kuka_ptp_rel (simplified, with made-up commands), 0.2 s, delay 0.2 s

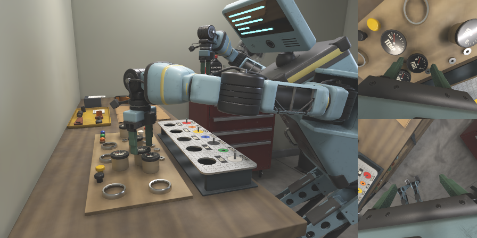R joints 156 58 -86 102 -65 115 -117, 448 -324 1077, 0 0 -100, -22 -98 0, 110. L joints 133 35 -95 68 97 -92 12, 643 277 886, 0 -1 -100, -36 -93 1, 70. Torso joints 299. Base. Camera 449 994 1152, 10 -97 -24, -99 -10 0

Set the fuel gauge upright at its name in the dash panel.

L: PTP_REL {A1 -0.06, A2 0.09, A3 0.04, A4 0.07, A5 -0.05, A6 0.04, A7 -0.01}
